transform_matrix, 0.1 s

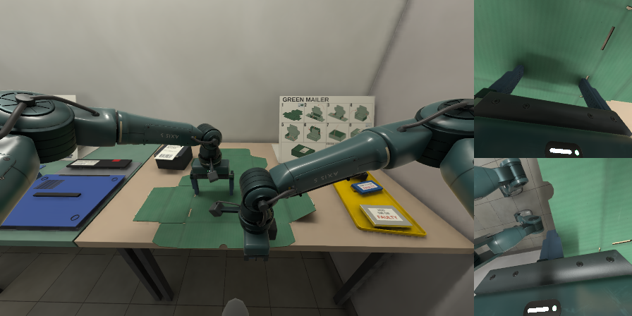R 322 -40 2, -1 0 -100, 100 -3 -1, 0. L 523 76 15, 1 0 -100, 2 100 0, 110. Base. Camera 116 -1 407, 85 -1 -53, -1 -100 0
right matrix: 0.029 0.999 -0.013 0.322 1.000 -0.029 -0.002 -0.040 -0.002 -0.013 -1.000 0.002; gripper: 0.000
left matrix: -1.000 0.025 0.014 0.523 0.025 1.000 -0.001 0.076 -0.014 0.000 -1.000 0.015; gripper: 0.110
base: 0.000 0.000 0.000

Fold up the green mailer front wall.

right matrix: 0.031 1.000 -0.003 0.329 1.000 -0.031 0.002 -0.038 0.002 -0.003 -1.000 0.011
left matrix: -1.000 0.027 0.000 0.520 0.027 1.000 -0.001 0.076 0.000 -0.001 -1.000 -0.002
